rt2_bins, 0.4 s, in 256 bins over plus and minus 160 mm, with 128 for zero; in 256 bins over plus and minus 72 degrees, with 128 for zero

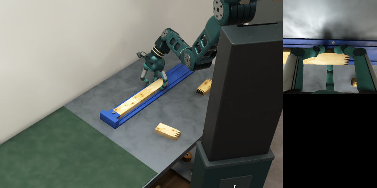R 480 132 24, -4 -3 -100, 14 -99 2, 42, tips 0 -23 148, 18 10 147, -39 22 153. Base. Camera -943 505 1193, 75 -16 -64, -19 -98 3

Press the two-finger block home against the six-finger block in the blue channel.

0 126 132 128 128 128 128 119 128 105 132 152 143 134 102 143 136 128 128 128
